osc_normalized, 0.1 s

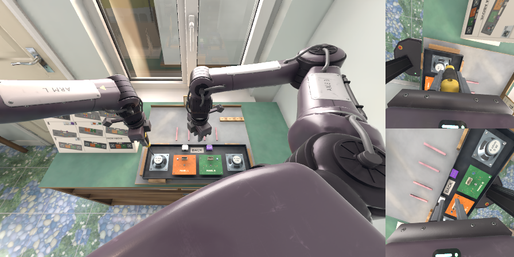R 403 -231 177, 0 1 -100, -100 0 0, 25. L 493 -19 195, 0 0 -100, 91 -41 0, 32. Base. Head -30 55. Camera 118 -38 733, 49 -29 -82, -50 -87 0

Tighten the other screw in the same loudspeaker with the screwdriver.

[0.000, 0.000, 0.000, 0.000, 0.000, 0.000, 0.55, 0.004, 0.000, 0.000, -0.002, 0.006, -0.317, 0.99, 0.000, 0.000, 0.000, 0.000, 0.000]
